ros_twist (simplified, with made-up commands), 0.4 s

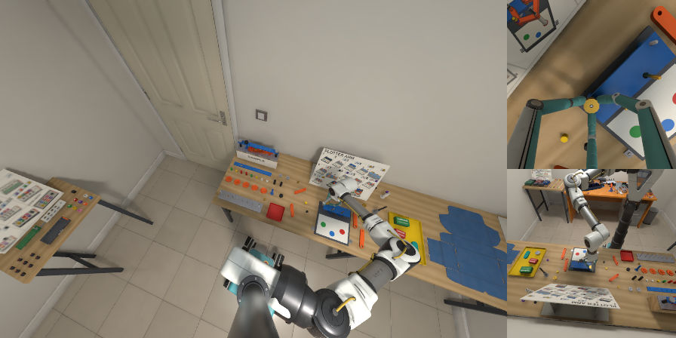R 608 -246 860, 0 0 -100, -93 -37 0, 22, tips 0 -17 199, 15 8 199, -15 9 199. Base. Camera 37 23 1995, 44 24 -87, 47 -88 -1

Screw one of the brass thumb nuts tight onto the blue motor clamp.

twist: {linear: {x: -0.001, y: 0.000, z: 0.000}, angular: {x: -0.01, y: -0.01, z: -2.07}}
gripper: {position: 0.007}
thumb: {thumb_x: 0.000, thumb_y: 0.000, thumb_z: 0.000}
index: {index_x: -0.001, index_y: 0.003, index_z: -0.002}
middle: {middle_x: 0.000, middle_y: 0.000, middle_z: 0.000}
cmd_vel: {linear: {x: 0.000, y: 0.000}, angular: {z: 0.000}}
